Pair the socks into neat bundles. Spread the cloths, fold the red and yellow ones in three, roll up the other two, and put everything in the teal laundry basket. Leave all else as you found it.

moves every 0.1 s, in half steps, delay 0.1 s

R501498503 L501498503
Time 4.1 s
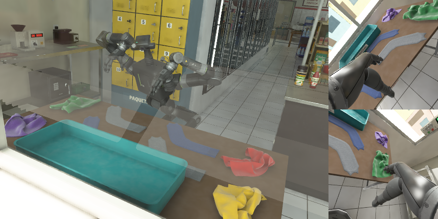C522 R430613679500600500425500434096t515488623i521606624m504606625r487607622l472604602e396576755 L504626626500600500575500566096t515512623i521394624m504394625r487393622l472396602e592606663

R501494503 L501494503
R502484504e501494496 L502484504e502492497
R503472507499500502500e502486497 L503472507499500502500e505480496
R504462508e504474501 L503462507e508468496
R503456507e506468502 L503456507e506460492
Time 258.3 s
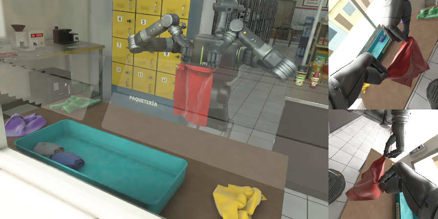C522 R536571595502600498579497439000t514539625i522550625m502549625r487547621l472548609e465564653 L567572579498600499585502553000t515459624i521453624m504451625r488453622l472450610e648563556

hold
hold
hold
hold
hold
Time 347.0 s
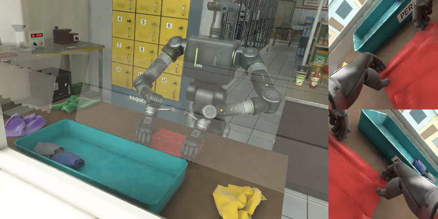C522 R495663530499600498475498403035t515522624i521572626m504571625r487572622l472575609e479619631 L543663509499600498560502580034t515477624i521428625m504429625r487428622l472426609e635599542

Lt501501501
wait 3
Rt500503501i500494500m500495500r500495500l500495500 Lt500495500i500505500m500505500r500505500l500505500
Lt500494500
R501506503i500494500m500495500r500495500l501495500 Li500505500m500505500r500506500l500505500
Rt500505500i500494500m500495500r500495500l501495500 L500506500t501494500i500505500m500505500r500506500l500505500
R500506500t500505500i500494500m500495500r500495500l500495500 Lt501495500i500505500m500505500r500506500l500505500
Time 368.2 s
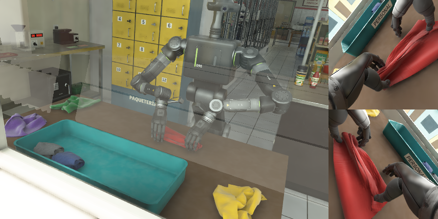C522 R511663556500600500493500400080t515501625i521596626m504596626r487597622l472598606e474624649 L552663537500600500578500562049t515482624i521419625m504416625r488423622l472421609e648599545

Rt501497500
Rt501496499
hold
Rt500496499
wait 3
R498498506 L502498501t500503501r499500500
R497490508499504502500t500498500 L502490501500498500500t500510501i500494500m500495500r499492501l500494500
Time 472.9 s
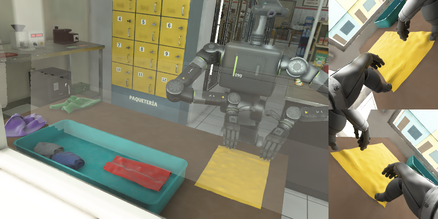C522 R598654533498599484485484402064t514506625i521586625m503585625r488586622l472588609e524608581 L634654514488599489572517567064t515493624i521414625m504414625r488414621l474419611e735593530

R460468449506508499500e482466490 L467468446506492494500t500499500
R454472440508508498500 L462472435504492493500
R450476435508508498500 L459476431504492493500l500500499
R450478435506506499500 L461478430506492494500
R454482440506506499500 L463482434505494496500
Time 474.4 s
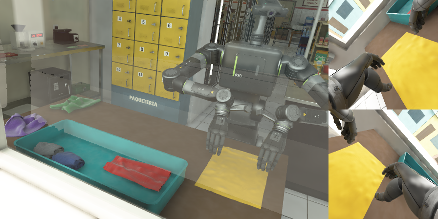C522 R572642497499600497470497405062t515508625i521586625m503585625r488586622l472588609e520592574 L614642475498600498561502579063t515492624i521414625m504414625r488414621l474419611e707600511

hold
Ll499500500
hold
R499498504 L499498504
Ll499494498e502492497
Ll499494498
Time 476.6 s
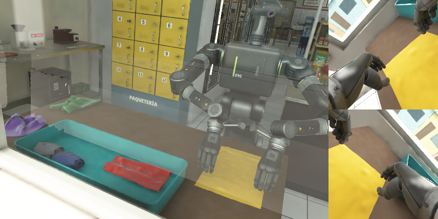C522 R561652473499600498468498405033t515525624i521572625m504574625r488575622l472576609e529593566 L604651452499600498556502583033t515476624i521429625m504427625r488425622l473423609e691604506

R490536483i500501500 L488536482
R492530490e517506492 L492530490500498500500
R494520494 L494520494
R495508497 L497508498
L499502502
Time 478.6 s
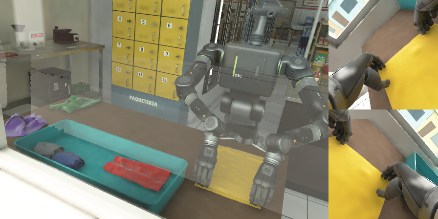C522 R558663468499600498467498405039t515520624i521574625m504574625r488575622l472576609e536597564 L601663447499600498554503584040t514481624i521426625m504426626r488425622l473423609e684608507

R499494502
Lt501500500
hold
hold
hold
hold
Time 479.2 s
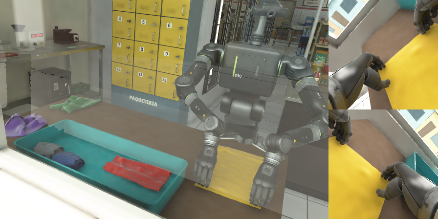C522 R558663468499600498467498405039t515520624i521574625m504574625r488575622l472576609e536597564 L601663447499600498554502584040t515481624i521426625m504426626r488425622l473423609e684608507

R498502503 L501500503
R499504502 L501502503
R501506503
R501506503 L499504502t501500501
hold
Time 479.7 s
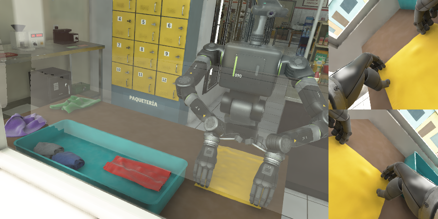C522 R558663468499600498467498406039t514520624i521574625m504574625r488575622l472576609e536597564 L601663447499600498554503584039t515480624i521426625m504426626r488425622l473423609e684608507

hold
Rt501499501
Lt501500500
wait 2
Rt501503500i500496500m500496500r500496500l500496500 Lt501496500i500502501m500504500r500503500l500503500
Rt501505500i500495500m500495500r500495500l500494500 Lt500494500i500504501m500506500r500505500l500505500
Ri500495500m500495500r500495500 Li500505500r500505500
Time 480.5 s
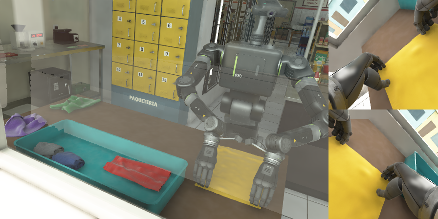C522 R558663468499600498467498406038t514520625i521573625m504573626r488574622l472575609e536597564 L601663447499600498554502584039t515480625i521426625m504426626r488426622l473424609e684608507

Rt501506500i500495500m500495500r500495500l500495500 Lt500494500i500506500m500506500r500505500l500505500
Ri500495500m500495500r500495500l500495500 Lt501494500i500506500m500506500r500505500l500505500
Rt500506500i500495500m500494500r500495500l500495500 Lt501494500i500506500m500506500r500505500l500505500
Rt500506500i500494500m500494500r500495500l500495500 Lt501494500i500506500m500506500r500505500l500505500
Rt500506500i500494500m500494500r500495500l500495500 Lt500494500i500506500m500506500r500505500l500505500
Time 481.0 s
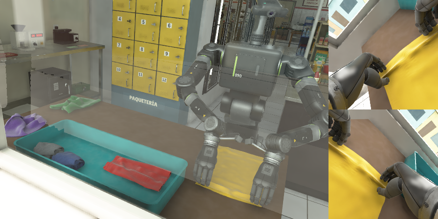C522 R558663468499600498467498406026t515525625i521565626m504566626r488566622l472567609e536597564 L601663447499600498554502584025t514474625i521434626m504435626r488434622l472431609e684608507

Rt501506500i500494500m500494500r500495500l500495500 Lt500494500i500506500m500506500r500505500l500505500
Rt501506500i500494500m500494500r500495500l500495500 Lt500493499i500507499m500506499r500505500l500505500
Rt501507500i500494500m500494500r500495500l500495500 Lt501493499i500507499m500506499r500505500l500505500
Rt500507500i500494500m500494500r500495500l500495500 Lt501493500i500506500m500505500r500505500l500506500
Rt500507499i500494499m500494499r500494500l500495500 Lt501495500i500504500m500505500r500505500l500506500
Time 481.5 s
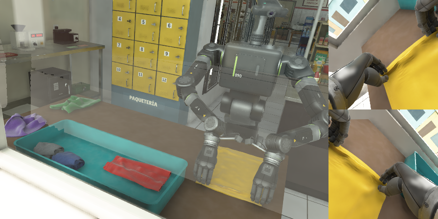C522 R558663468499600498467498405007t515533625i521555626m504555626r488557622l472559609e536597564 L601663447499600498554502584006t514466625i521445625m504446625r488442622l472440609e684608507

R498506503t500507499i500493498m500494499r500494500l501495500 Lt500494500i500505500m500505500r500505500l500506500
Rt500504499i500497499m500498499r500494500l501494500 Lt500492499i500506498m500506499r500505500l501506500
Rt502517494i499492497m500496498r500495500 Lt501494498i500502499m500502499r500506500l501505500
Rt503530486i498485493m501492495l500497500 Lt502479492i499510496m501506496
Rt505538480i498480490m501490494 Lt504466485i498517493m501510495
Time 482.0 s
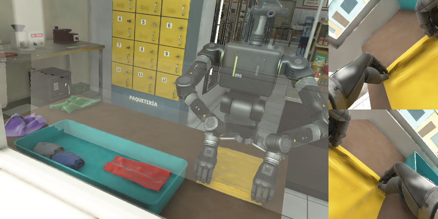C522 R558663468499600498467498405000t515538625i521551625m504551625r488549622l473550609e536597564 L601663447499600498554503584000t515464626i521448626m504449626r488450622l472449610e684608507

Lt505459479i498521490m501512494
Rt504535481
Lt504463480i494520490
R498506503
hold
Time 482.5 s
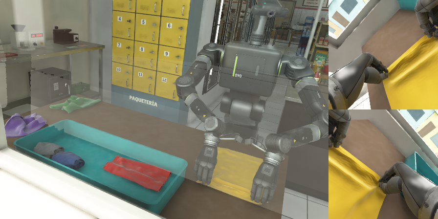C522 R558663468499600497468497405000t515541624i521551626m505551625r488547622l472549609e536597564 L601663447498600498554503584000t515460625i522448626m504449626r488453622l473451609e684608507

Li497522490
hold
hold
Li497522489m501513493
L502506504
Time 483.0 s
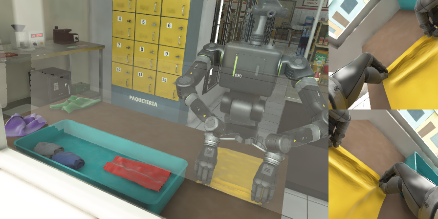C522 R558663468499600497467497405000t515541624i521551626m505551625r488547622l472549609e536597564 L601663447498600497554503584000t515460625i521448626m504449626r488453622l473451609e684608507

Lt505462480
L503506502m503511494
Li496523489
hold
hold
hold
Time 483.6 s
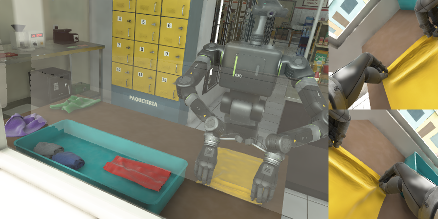C522 R558663468499600497467497405000t515541624i521552626m505551625r488547622l472549609e536597564 L601663447498600497554503584000t515459625i522448626m502450625r488453622l473451609e684608507

hold
hold
hold
R498498506500500500500 L502498504
R498488511 L504488508
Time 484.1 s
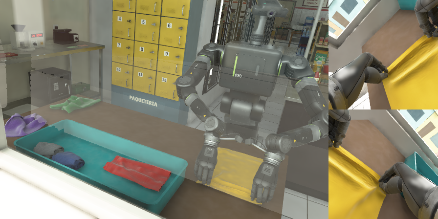C522 R558663468499600497468497405000t515542624i521552626m505552625r488547622l472549609e536597564 L601663447498600498554503584000t515459625i522448626m502450625r488453622l473451609e684608507

R500474514 L507474512
R502462518500498500500 L509462516
R507458522497498501500 L508458520497500501500
R508460524497498501500 L511460522
R510462528 L511464527
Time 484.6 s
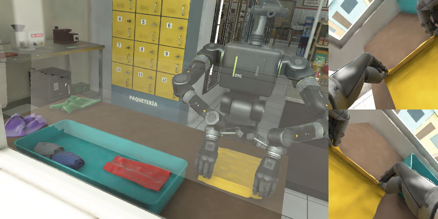C522 R559657471499600497468497405000t514542623i521552626m505552625r488547622l472549609e531595566 L603657450499600497554503584000t515458624i523447626m502450625r488453622l473451609e688606507

R513464531 L513466528
R514472533500500500500 L514470533499502502500
R515476534e481490511 L517474536
R516478537497498501500e479490513 L517478538
R516482540 L516482540
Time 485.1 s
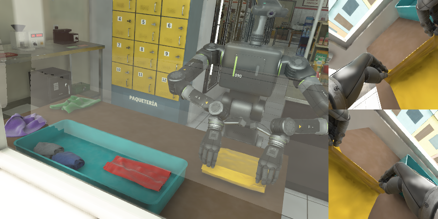C522 R563649478499600496469496405000t514542623i521552626m505552625r488547622l472549609e526593569 L606649457497600496555505583000t515458624i523447626m502450625r488453622l473451609e695605508

R517490543 L518488541
R518496541 L518496541497502501500
R518500541 L518500541
R518504541499498502500 L517502543
R518510541 L518508541
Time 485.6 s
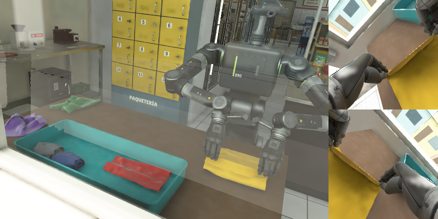C522 R567647488498600494470494405000t514542623i521552626m505552625r488547622l472549609e522594573 L611647467497600495556506583000t515458624i523447626m502450625r488453622l473451609e703604511

R516514540 L516514540499502502500e525498512
R516520537498500499500 L515520534
R515524532497498501500 L513524531
R509526526e498512511 L511528527
R507528519e500510507 L508528520499500502500
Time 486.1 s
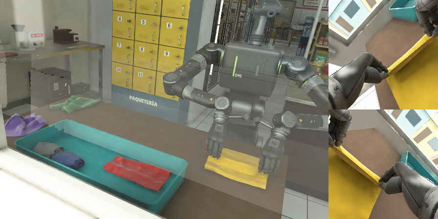C522 R572651497498600493471492405000t514542623i521552626m505552625r488547622l472549609e520598577 L615651476496600494556507582000t515458624i523447626m502450625r488453622l473451609e709605515

R504522512498500499500 L504520512497502501500
R503516509 L503516509
R500508507
hold
hold
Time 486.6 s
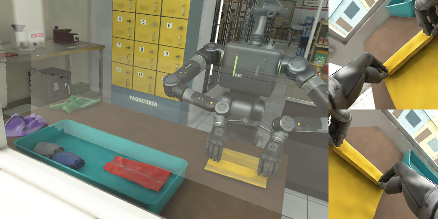C522 R573657500498600492471492405000t514542623i521552626m505552625r488547622l472549609e521601579 L617657479496600493557508582000t515458624i523447626m502450625r488453622l473451609e711607517

hold
R499496502t505528486i498482492m500492496r499503500l499502501 L499496502t504469483i497520491m503508495r499497500l499498500
R499494502t502507496i499500498m499506499r499511501l498511502 L499494502t502490494i498502498m502496499r498487501l497488502
R499492502t501483501i500518500m499522501r498529502l499523501 L499492502t500517500i499483500m501480500r499476501l498475501
R501492503t501474501i499523500m499525501r499529501l500524500 L501492503t501527501i500478500m500475501r499475501l501475500
R501492506t501472502i500521500m500519500r501518499l501516499 L499492504t500528501i500480499m501479500r501485499
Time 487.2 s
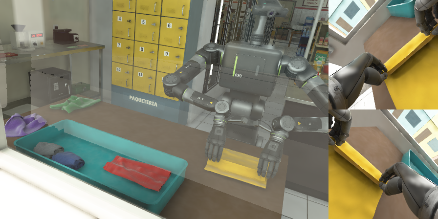C522 R573656500498600492471492405013t515536623i521561626m504565626r486567624l470566611e521601579 L617656479496600493557508582011t515464623i521439626m503438625r486435623l470433611e711607517

R503492507t500485500i500512499m500508499r502506498l502508499 L501492506t500515500i500488499r501491499l502492498
R502492508t500496500i500504499m500502499l501506499 L502490508t500504499i500495499l501496499
R503490509i500501500l501504499 L503488509
R502486511 L504486512
R504480512 L505482511
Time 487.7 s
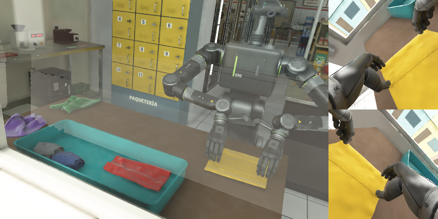C522 R574654502498600492471492405047t515516624i521578625m504578625r488578622l472580609e520600579 L617654481496600493557508582047t515484624i521422625m504422625r487422622l473420609e712606517

R503476509 L503476509
R503476507 L500474507
R499478504 L499478504
R499482502 L501482503
R499486502 L501486503
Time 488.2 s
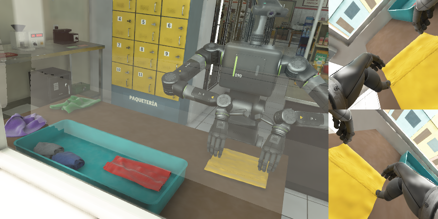C522 R575649503498600492471492405047t515516624i521578625m504578625r488578622l472580609e519599579 L618649482496600493557508582047t515484624i521422625m504422625r487422622l473420609e713604516

R501492503
L499496502
hold
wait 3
R505498513t500503500i500497500m500498500r500497500l500497500 L504498515502498501500t500497500i500502500m500502500r500503500l500502500
R513500528503502499500t500504500i500498500m500499500r500496500l500496500e500500500 L511502529503498499500t500496500m500501500l500503500
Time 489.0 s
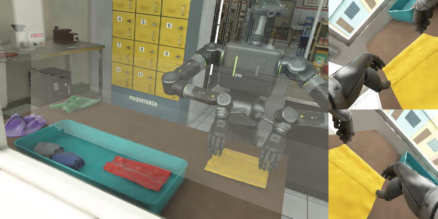C522 R575648503498600492471492405047t515516624i521578625m504578625r488578622l472580609e519598579 L618648482496600493557508582047t515484624i521422625m504422625r487422622l473420609e713604516

R520508542506502499500t500514498i500493499m500497500e502506501 L519510544504498498500t501485498i500508499m500504499
R524516547506504499500t499501500i500499500m500500501e505512503 L522516549505496496500t500500501i500501500m500500501
R520526545506504499500t500509499i500495500m500497500 L521524548505496496500t500490499i500506500m500504500
R517528536506504499500t500495501i500502501m500498500 L517528538504496498500t499505501i500499500m500501500
R513534528i500501500 L513536528i500499500m500501500
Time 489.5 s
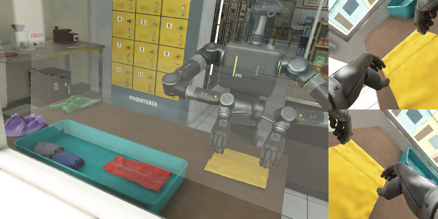C522 R580651512498600496469495405035t515524624i521573625m504576626r488574622l472577609e520600579 L623651492497600497554504584035t515476624i521427625m504425625r487425622l473423609e717604519

R510536521 L508536520501498498500
R505532513 L503532514
R502524508 L502524508500498500500
R499512504500502500500t500499500
R499504502 L499502502
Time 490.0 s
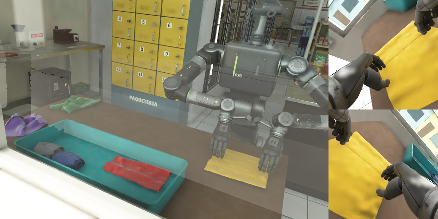C522 R582660517499600497468497405038t515520625i521574625m504574625r488574622l472577609e522606582 L625660496498600498553503585039t515480624i521426625m504426625r487425622l473423609e718607523

hold
hold
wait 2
R497500501 L499500502
R497506501 L499506502
R499510502 L499510502
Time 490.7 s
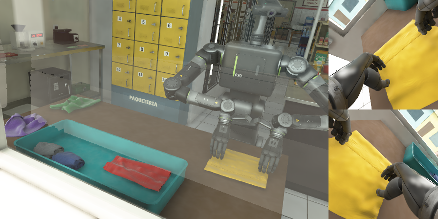C522 R582661517499600498467497406039t515520625i521574625m504574625r488574622l472577609e522606582 L625661496498600498552503585039t515480624i521426625m504426625r487425622l473423609e718607523

R499510502 L499510502
R499510502 L499510502
R499510502 L499510504
R499498502 L499498502
Lt501501500
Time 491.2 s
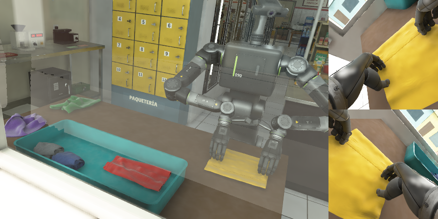C522 R582663517499600497467497406039t515520624i521574625m504574625r488574622l472577609e523607582 L625663497498600498552503585038t514479624i521426625m504426625r487425622l473423609e718608524

L498498499t501502501
Lt501501500
hold
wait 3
R499500502 L501500503
R499502502 L501502503
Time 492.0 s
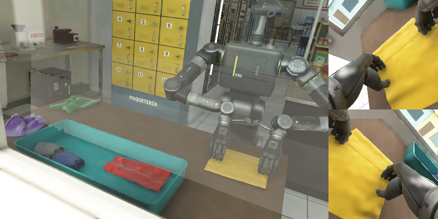C522 R582663517499600498467497406039t515520625i521574625m504574625r488574622l472577609e523607582 L625663496498600498552503585040t515481624i521426625m504426625r487425622l473423609e718608524

R499506502 L499504502t500500501
L499506502
hold
Lt500501500
R497506501 L500506500
Lt500502500
hold
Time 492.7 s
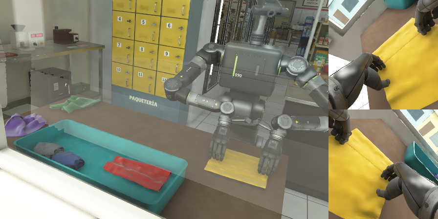C522 R582663517499600498467497406039t515520624i521574625m504574625r488574622l472577609e523607582 L625663497498600498553503585039t515480624i521426625m504426625r487425622l473423609e718608524

hold
Rt500504500i500496500m500496500r500495500l500496500 Lt500497500i500503500m500505500r500505500l500504500
Rt500505500m500495500r500494500l500495500 Lt500496500i500504500r500506500
Ri500496500m500495500r500494500l500495500 Lm500505500r500506500l500504500
R497506501t500505500i500496500m500495500r500494500l500495500 Lt500496500i500504500m500505500r500506500l500505500
Rt500504500i500496500m500495500r500494500l500495500 L498504499t500496500i500504500m500505500r500506500
Rt500505500i500496500m500495500r500494500l500495500 Lt500496500i500504500m500505500r500506500l500505500
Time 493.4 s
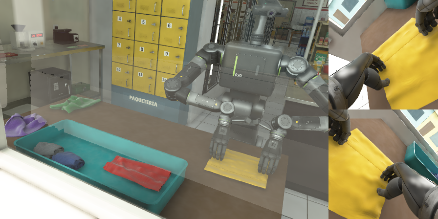C522 R582663517499600498467497406030t515523624i521569625m504568625r488567622l472570609e523607582 L625663497498600498552503585031t515477624i521431625m504432625r487432622l473428609e718608524

Rt500505500i500496500m500495500r500494499l500495500 Lt500496500i500504500m500505500r500506500l500505500
Rt501505500i500495500m500495500r500494499l500495500 Lt500495500i500504500m500505500r500506500l500505500
Rt501505500i500495500m500495500r500494500l500495500 Li500504500m500505500r500506500l500505500
Rt501505500i500495500m500495500l500495500 Lt501495500i500504500m500505500r500506500l500506500
Rt500505500i500495500m500495500r500495500l500495500 L500506500t501495500i500504500m500505500r500506500l500505500
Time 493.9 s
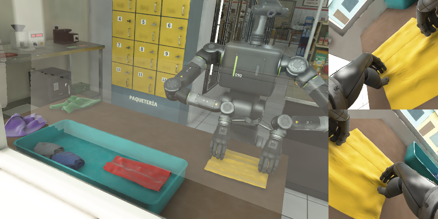C522 R582663517499600498467497406017t515528625i521562625m504560625r488557621l472562609e523607582 L625663497498600498552503585019t514473624i521437625m504440625r487442622l472436609e718608524

Rt500506500i500495500m500495500r500495500l501494500 Lt501495500i500504500m500505500r500506499l500506500
Rt500506500i500495500m500495500r500495500l501494500 Lt500495500i500504500m500506500r500506499l500506500
Rt500506500i500495500m500495500r500495500l500494500 L498504499t500495500i500504500m500506500r500505500l500506500
Rt500506500i500494500m500494500r500495500l500495500 Lt500495500i500504500m500506499l500506500
Rt500506500i500494500m500494500l500496500 Lt500495500i500505500m500505499l500506500
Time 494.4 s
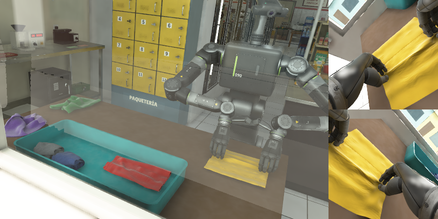C522 R582663517499600497467497406003t515536625i521554626m504552626r488550622l472553609e523607582 L625663497498600498552503585005t515466624i521443625m504448626r487451622l472446610e718608524

R497506501500500500500i500493498 L500506500t500495500i500505500
Rt502516495i499491497m501495497 Lt500495500i500506500m500502500
R496506502t504530488i498485494m501491495 L500506500t500499500i500507499
Rt506541479i497479490m501487493 Lt500494498i500505498
Ri498478489 L500506500t502479492i499512495m501506497
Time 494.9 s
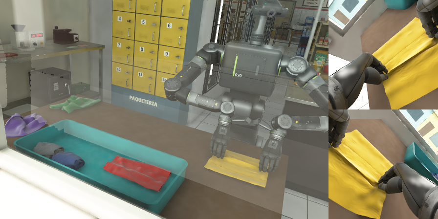C522 R582663517499600497467497406000t514537626i521550626m504549626r488547622l472549609e523607582 L625663497498600498553503585000t515463625i521447626m504452626r487453622l472451610e718608524

Lt504466485i498517492m501510495
Rt506540479 Lt505460479i497519490m501511493
L500504500
L500504500i498521490m502510494
L500504500t505464480m501511494
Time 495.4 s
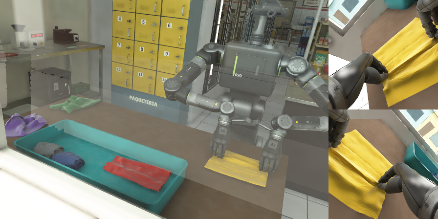C522 R582663517499600497467497406000t514538625i521550626m507549626r488547622l472549609e523607582 L625663497498600498552503585000t515460624i522450626m504453625r487453622l472452610e718608524

hold
L500506500
Lt505464481
R499508502
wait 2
R496494499 L499494497501500498500
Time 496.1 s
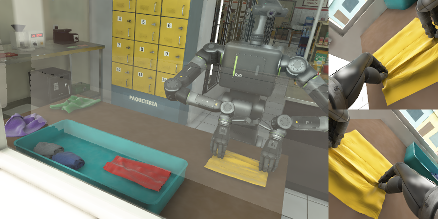C522 R582663517499600497467497406000t514538625i521550626m507549626r488547622l472549609e523608582 L625663497498600498553503585000t514459624i521450626m503453625r487453622l472452610e718608524

R493480496503500499500 L497478493t506464480
R490460490 L495458487501502498500
R491444489503500499500 L491442484502502497500t506465481
R491436489504502498500 L490436483502502497500
R491436489504502498500e491464482 L490436486502502497500
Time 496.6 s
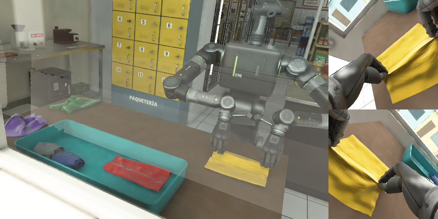C522 R581654515499600499467499406000t514538625i521550626m507549627r488547622l472549609e521604581 L624654494499600500553501585000t514457624i521451625m503452626r487453622l472452610e717606521

R490436486 L490436486502502497500
R490436486504500498500 L488436485502502497500i497520490
R489436488506502499500 L490436483504502498500
R487436487506502499500 L490436483504500498500i497520490
R488436485 L488436485504500498500
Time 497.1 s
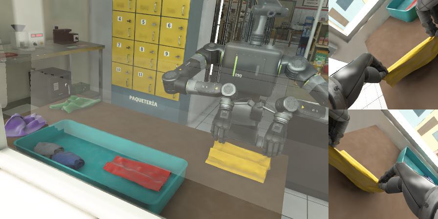C522 R579638511501600503465503406000t514538625i521550626m507549627r488547622l472549609e520596576 L622638490502600503555497584000t514453623i522451625m502451626r487453622l472452610e713602515

R490438486504500498500e497462483 L488436485502502497500
R491436489504500498500 L488436485502502497500
R491436489504502498500 L490436486505502496500e475472473
R491436492504502498500 L491436489e476470474
R491434492503500499500 L491434489
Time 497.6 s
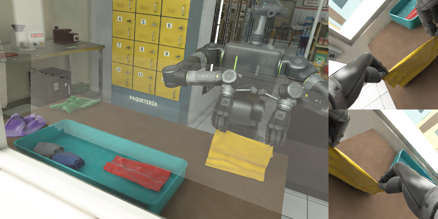C522 R576622507503600507464507407000t514538625i521550626m507549627r488547622l472549609e519587572 L619622485504600506555493583000t513452623i522451625m502451626r487453622l472452610e707596508

R491436492503500499500 L492436490501500498500
R491436492503500499500 L492434490502502497500
R492436494503500499500 L491434492
R493436496 L491436492
R493440496501500498500 L493442493501500498500
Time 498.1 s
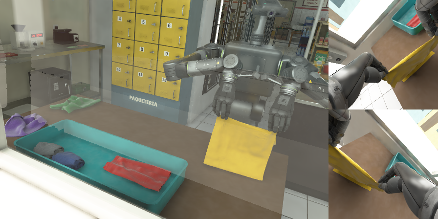C522 R574606505503600509464510407000t514538625i521550626m507549627r488547622l472549609e520578569 L617605482506600507556491582000t513452623i522451625m502451626r487453622l472452610e700589502

R495448497 L494448494
R495462497e501474496 L498460496
R496472499502500501500 L498470499500502500500
R496484502 L499484502
hold
